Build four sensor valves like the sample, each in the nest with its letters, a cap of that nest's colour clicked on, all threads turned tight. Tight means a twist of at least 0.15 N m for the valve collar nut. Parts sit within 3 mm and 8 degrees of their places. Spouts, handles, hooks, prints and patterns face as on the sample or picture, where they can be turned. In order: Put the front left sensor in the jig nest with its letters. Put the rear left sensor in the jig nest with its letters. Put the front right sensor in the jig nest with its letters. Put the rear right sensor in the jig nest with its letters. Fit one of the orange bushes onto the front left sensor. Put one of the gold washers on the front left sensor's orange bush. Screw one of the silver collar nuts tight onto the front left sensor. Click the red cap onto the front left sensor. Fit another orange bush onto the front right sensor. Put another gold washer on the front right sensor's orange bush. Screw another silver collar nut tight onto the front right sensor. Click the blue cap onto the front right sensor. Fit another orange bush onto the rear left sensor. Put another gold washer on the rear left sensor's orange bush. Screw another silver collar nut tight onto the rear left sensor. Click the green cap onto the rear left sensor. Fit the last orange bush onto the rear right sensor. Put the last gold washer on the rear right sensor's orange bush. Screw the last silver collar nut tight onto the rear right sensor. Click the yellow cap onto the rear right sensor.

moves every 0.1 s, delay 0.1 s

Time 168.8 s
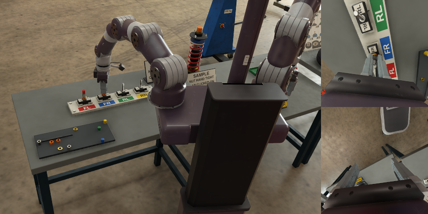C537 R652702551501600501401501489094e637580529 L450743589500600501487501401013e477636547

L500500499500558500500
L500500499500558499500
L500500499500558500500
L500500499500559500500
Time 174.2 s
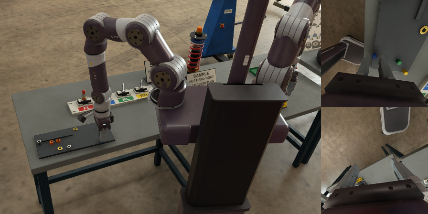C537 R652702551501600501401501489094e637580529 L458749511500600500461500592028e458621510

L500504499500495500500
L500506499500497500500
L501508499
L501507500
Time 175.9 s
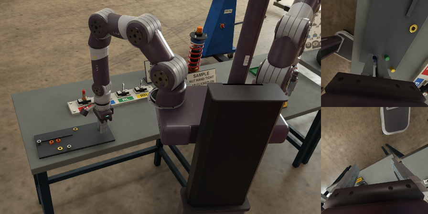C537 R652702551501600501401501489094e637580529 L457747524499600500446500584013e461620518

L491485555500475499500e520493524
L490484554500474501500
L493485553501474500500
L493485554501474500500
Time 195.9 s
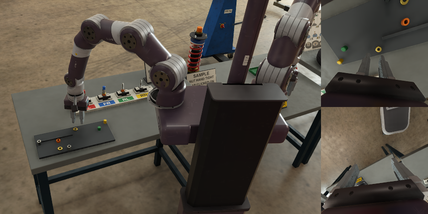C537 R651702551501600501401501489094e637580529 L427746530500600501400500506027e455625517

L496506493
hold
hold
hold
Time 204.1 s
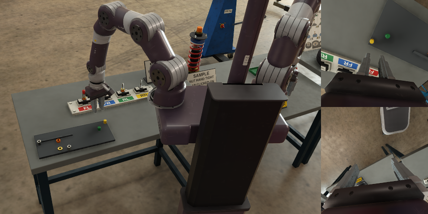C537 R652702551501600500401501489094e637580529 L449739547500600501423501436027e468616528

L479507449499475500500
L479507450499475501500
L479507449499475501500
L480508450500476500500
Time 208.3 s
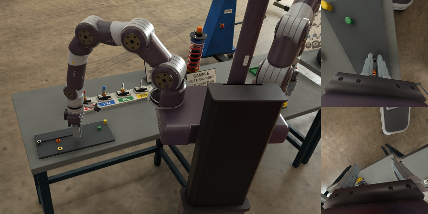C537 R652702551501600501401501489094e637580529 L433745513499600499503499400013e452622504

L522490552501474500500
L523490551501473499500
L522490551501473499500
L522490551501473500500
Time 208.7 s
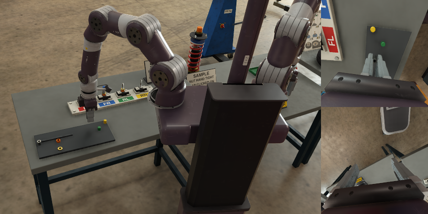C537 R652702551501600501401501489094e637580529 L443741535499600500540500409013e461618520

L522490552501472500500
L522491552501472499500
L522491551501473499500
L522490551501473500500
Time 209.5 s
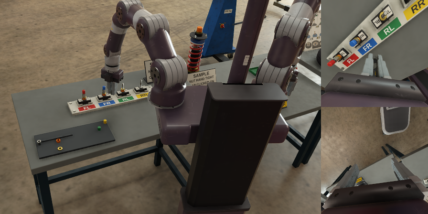C537 R652702551501600501401501489094e637580529 L463733578499600500594501466013e481618543

L520491548501483500500
L517494540501489500500
L513498530501494499500
L507502517
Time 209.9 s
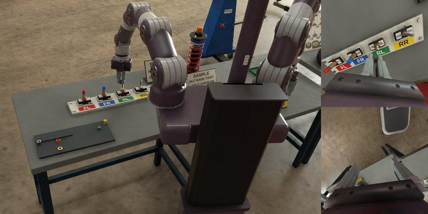C537 R652702551501600500401501489094e637580529 L472731597499600500599501487013e490623551

L502505507
L500504501
hold
hold
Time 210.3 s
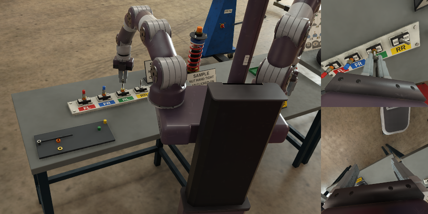C537 R652702551501600501401501489094e637580529 L473733600500600501599500488013e491626553

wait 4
L500499498
hold
hold
hold
L499500499
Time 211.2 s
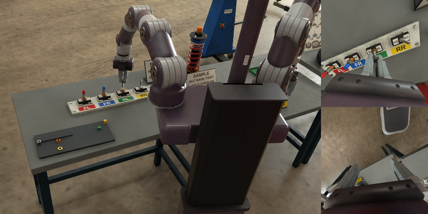C537 R652702551501600501401501489094e637580529 L473733600500600501599500488013e491626553

L499501499
L500502499
L500502499
L500504499
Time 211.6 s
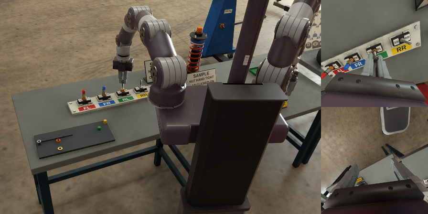C537 R652702551501600501401501489094e637580529 L473734600500600501599500488013e491627553

L500505499
L500504499
hold
hold
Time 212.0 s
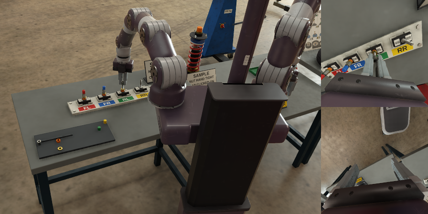C537 R652702551501600500401501489094e637580529 L473735600500600501599500488013e491629554

hold
L500502499500496501500
L500506499500492501500
L500509499500490500500
L500510499500490500500
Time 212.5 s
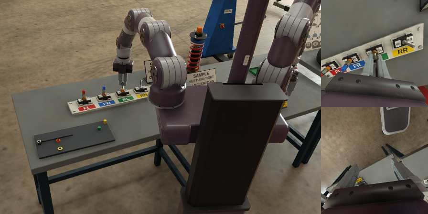C537 R652702551501600501401501489094e637580529 L473737600499600500600501494013e491630554

L500509499500491500500
L500506499500493500500
L500504498500495500500
L500502499501501500500
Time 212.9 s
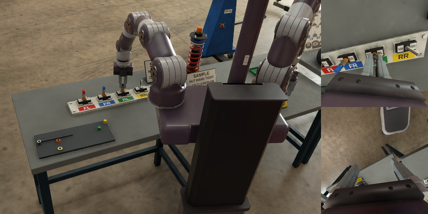C537 R652702551501600501401501489094e637580529 L473741600500600500600500508013e490634554

L500502499500523500500
L500502499500546500500
L500502499500557500500
L500502498500560500500
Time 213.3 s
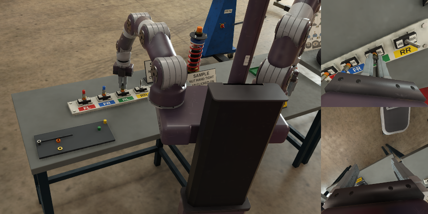C537 R652702551501600501401501489094e637580529 L473741600500600500597500476013e490634555

L500502498500560500500
L500502498500560499500
L500502498500560499500
L500502498500560500500
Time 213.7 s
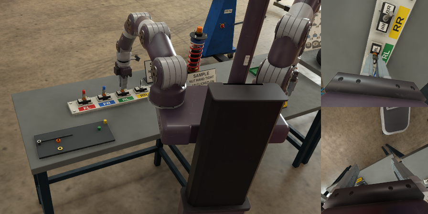C537 R652702551501600501401501489094e637580529 L473741600500600500543500410013e490634554

L500502498500560500500
L500502498500560499500
L500502498500560499500
L500502498500560500500
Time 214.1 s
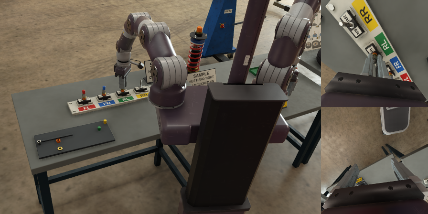C537 R652702551501600501401501489094e637580529 L473741600500600500458501409013e490634554

L500502498500560500500
L499502498499560500500
L499502498499560500500
L499502498500560500500
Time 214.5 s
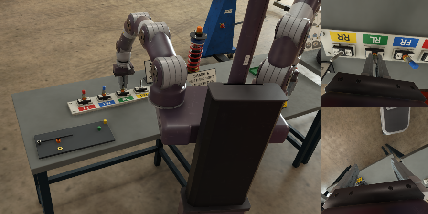C537 R652702551501600501401501489094e637580529 L473741600500600500403500475013e490634554

L499502498500560500500
L499502498499561500500
L499502499499560500500
L499502499500560500500
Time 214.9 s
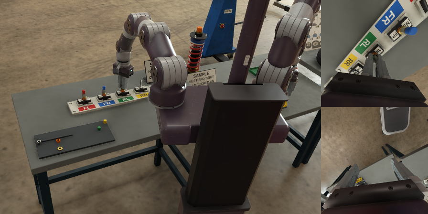C537 R652702551501600501401501489094e637580529 L473741600500600500419500559013e490634554

L499502499500560500500
L500502499500560500500
L500502499500560500500
L500502499500560500500
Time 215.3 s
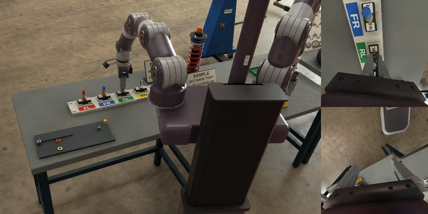C537 R652702551501600501401501489094e637580529 L473741600500600500495500600013e490634554

L500502499500560500500
L500502499500556500500
L500502499500536500500
hold
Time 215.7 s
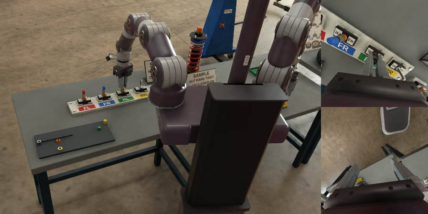C537 R652702551501600501401501489094e637580529 L473741600500600500565500576013e490634554

L500502498500503500500
hold
hold
L500502498500500500510
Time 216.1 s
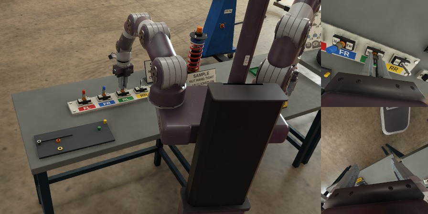C537 R652702551501600501401501489094e637580529 L473741600500600500580500560013e490634554

hold
hold
L499499500
L500498499500496500500
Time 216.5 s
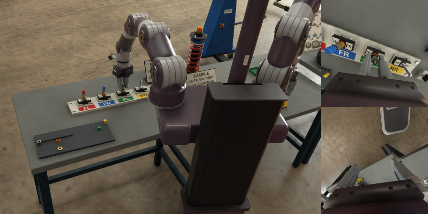C537 R652702551501600500401501489094e637580529 L473742600500600500580500560023e490635554

L500498499500476500500
L500499499500454500500
L500499499501444500500
L500499499501442500500
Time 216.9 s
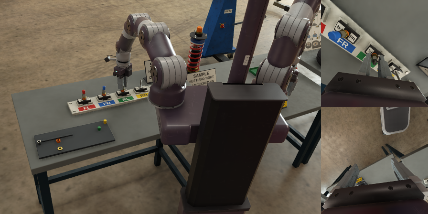C537 R652702551501600501401501489094e637580529 L473742600500600500545500589023e490635554

L500499499500442500500
L500499499500442500500
L501499499500441500500
L501499499500441500500
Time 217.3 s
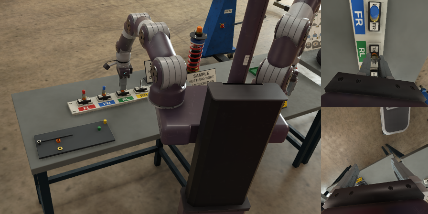C537 R652702551501600500401501489094e637580529 L473742600500600501461499592023e490634554

L500499499500442500500
L500499499500442500500
L500499498500442499500
L500499498500442499500
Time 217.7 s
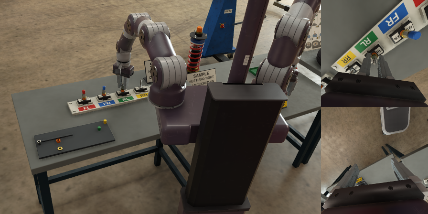C537 R652702551501600500401501489094e637580529 L473742600499600501408499539023e491634554

L500499499500442500500
L500499499500441500500
L500499499500441500500
L500499499500442500500
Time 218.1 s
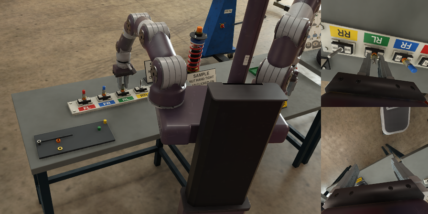C537 R652702551501600501401501489094e637580529 L473742600500600500416500445023e490634554

L500499499500442500500
L500499499500442500500
L500499499501442500500
L500499499501441500500
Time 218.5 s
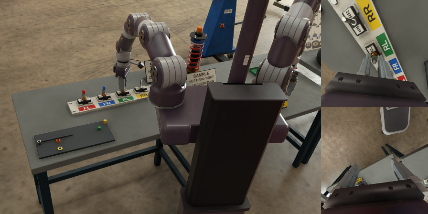C537 R652702551501600501401501489094e637580529 L473742600500600500477500403023e490634554

L500499499500441500500
L500499499500442500500
L501499499500442500500
L501499499500445500500
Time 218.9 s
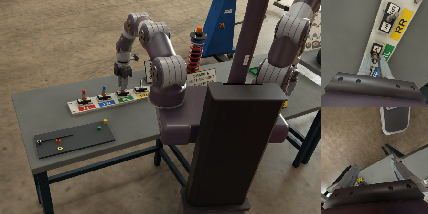C537 R652702551501600501401501489094e637580529 L473742600500600500568501427023e490634554

L500499499500466500500
L500499499500488500485
hold
hold
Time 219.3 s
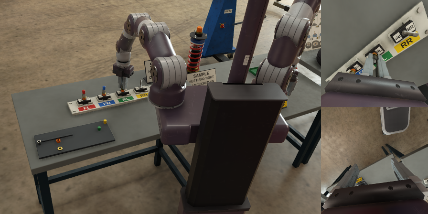C537 R652702551501600501401501489094e637580529 L473742600500600500592500461013e490634554

hold
L500499499501504500500
L500500499501524500500
L500500499500546500500
L500500499500557500500
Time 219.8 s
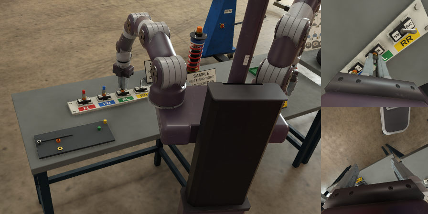C537 R652702551501600501401501489094e637580529 L473742600500600501589501455013e490634554

L500500499500559499500
L500500499500559499500
L500500499500559499500
L500500498500559500500
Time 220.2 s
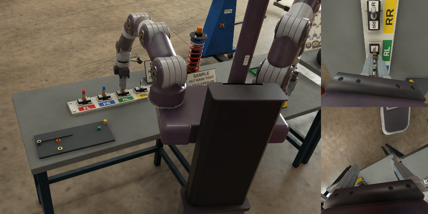C537 R652702551501600501401501489094e637580529 L473742600500600500516500401013e490634554

L500500498500559500500
L500500498500559499500
L500500498500559499500
L500500498500559500500
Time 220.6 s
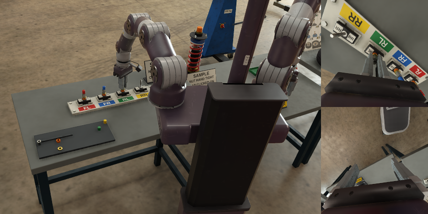C537 R652702551501600500401501489094e637580529 L473742600500600500433501425013e490634554

L500500498499559500500
L500500498499559500500
L500500498500559500500
L499500498500559500500
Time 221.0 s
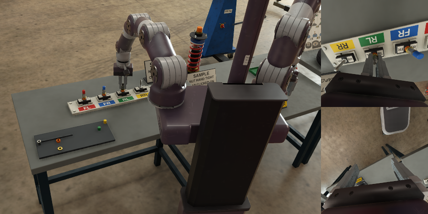C537 R652702551501600500401501489094e637580529 L473742600500600500400500504013e490635554

L499500498500559500500
L499500498500559500500
L499500498500559501500
L499501499500559501500
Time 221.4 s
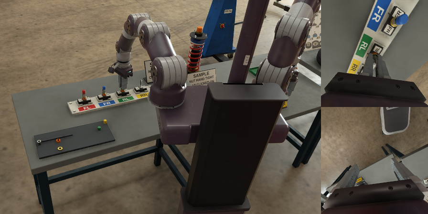C537 R652702551501600500401501489094e637580529 L473742600501600500431500572013e490635554

L499501499500559501500
L499501499500560500500
L499501499500559500500
L499501499500559501500
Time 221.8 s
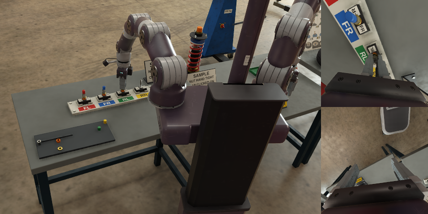C537 R652702551501600501401501489094e637580529 L473742600500600500523500597013e490635554

L499501499500555501500
L499501499500535500500
hold
hold
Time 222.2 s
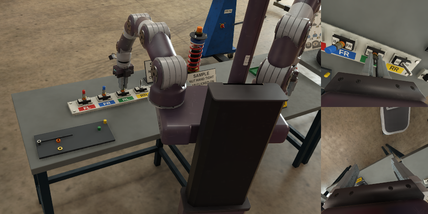C537 R652702551501600501401501489094e637580529 L473742600500600500582500557013e491635554

hold
L499501499500500500510
hold
hold
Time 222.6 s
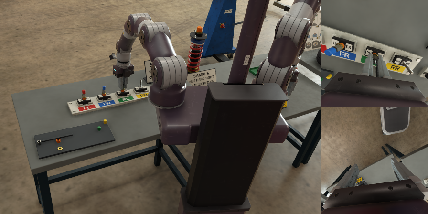C537 R652702551501600501401501489094e637580529 L473742600500600500583500555024e490635554

hold
L500498499501487501500
L500498499501463500500
L500498499501447500500
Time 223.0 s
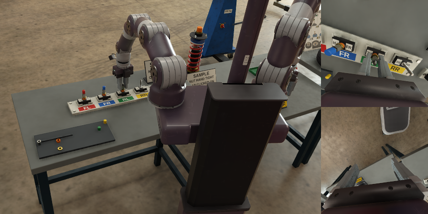C537 R652702551501600500401501489094e637580529 L473742600499600500579500561023e490635554

L500499500500443500500
L500499500500442500500
L500499499500441500500
L500499499500441500500
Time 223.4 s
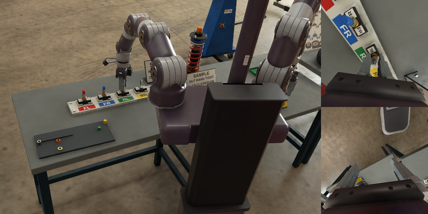C537 R652702551501600501401501489094e637580529 L473742600500600501509499600023e490635554

L500499499500442500500
L500499499500442500500
L501499499500442500500
L501499499500442500500
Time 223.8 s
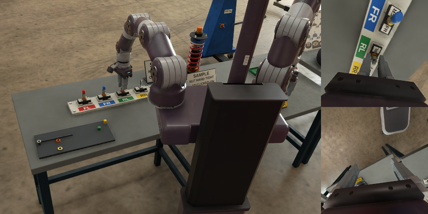C537 R652702551501600501401501489094e637580529 L473742600499600500429499571023e490635554

L500499499500441500500
L500499499501442500500
Re500500500 L500499499501442500500e498497502
L500499498500441500500
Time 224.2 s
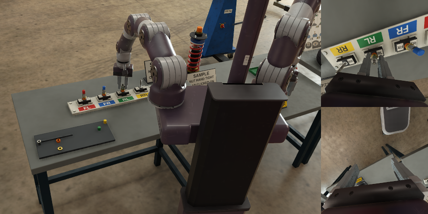C537 R652702551501600500401501489094e637580529 L473742600499600501400499491023e491635554

L500499499500441499500
L500499499500442500500
L500499499500442500500
L500499499501442500500
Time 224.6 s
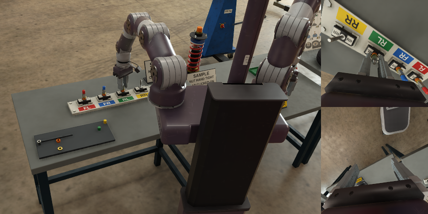C537 R652702551501600500401501489094e637580529 L473742600500600500434500425023e490634555

L500499499501442500500
L500499499500442500500
L500499499500441500500
L500499499500441500500
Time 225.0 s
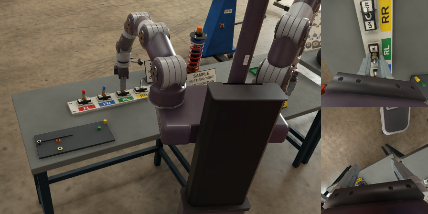C537 R652702551501600501401501489094e637580529 L473742600500600500526500403023e490634555

L500499499500442500500
L500499499501455500500
L500499499501478500500
L500499499500494500485
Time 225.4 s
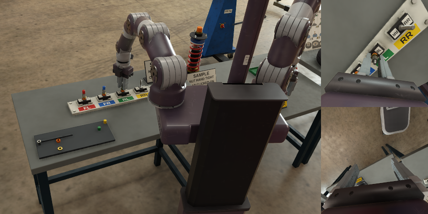C537 R652702551501600500401501489094e637580529 L473742600500600501587500451023e490634555

hold
hold
hold
L500499499500514500500
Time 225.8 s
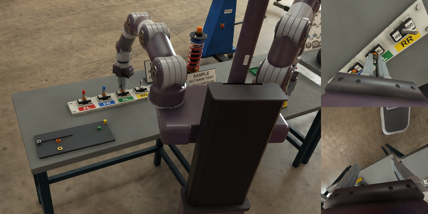C537 R652702551501600501401501489094e637580529 L473742600500600500590500456013e490634555

L500499499500537500500
L500499499500552500500
L500499499500557499500
L500499499500558499500
